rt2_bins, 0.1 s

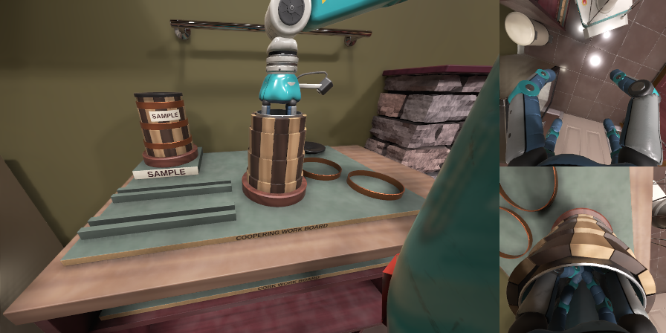R 357 -378 148, 1 1 -100, 15 99 1, 0, tips 0 -6 119, 9 0 120, 0 4 119, -6 0 120. L 314 359 282, 1 -1 -100, -89 -46 0, 102, tips 0 58 123, 58 0 123, 0 -58 123, -58 0 123. Base. Head -46 26. Camera 140 -67 256, 62 -65 -43, -72 -69 0

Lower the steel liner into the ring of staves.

0 127 128 126 128 128 128 112 128 128 128 128 128 128 128 128 128 128 128 128 128 128 128 128 128 128 48 128 128 128 128 128 128 128 128 128 128 128 128 128 128 128 128 128
